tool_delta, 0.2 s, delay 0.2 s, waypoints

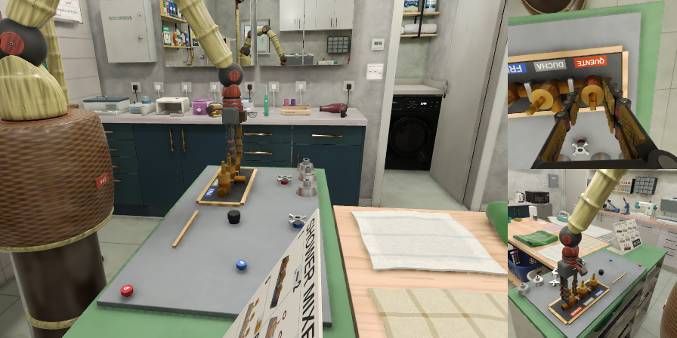R -74 340 1105, 1 100 0, 19 0 98, 35. Base. Camera 1307, -1 33 94, 100 2 0

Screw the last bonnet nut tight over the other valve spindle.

R500501500500500606490 B500500500
